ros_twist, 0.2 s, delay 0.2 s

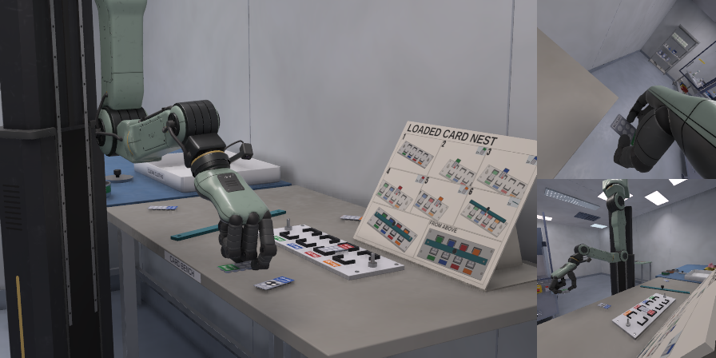R 445 -223 947, 1 -1 -100, 85 -52 2, 16, tips 22 31 129, 23 79 130, 8 53 78, -13 51 69. Base. Camera 976 -1319 1326, -40 90 -19, 91 41 -1

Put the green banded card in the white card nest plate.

twist: {linear: {x: -0.005, y: 0.085, z: -0.006}, angular: {x: 0.00, y: 0.00, z: 0.52}}
gripper: {position: 0.012}
thumb: {thumb_x: 0.000, thumb_y: 0.000, thumb_z: 0.000}
index: {index_x: 0.000, index_y: 0.000, index_z: 0.000}
middle: {middle_x: 0.000, middle_y: 0.000, middle_z: 0.000}
ring: {ring_x: 0.000, ring_y: 0.000, ring_z: 0.000}
cmd_vel: {linear: {x: 0.000, y: 0.000}, angular: {z: 0.00}}
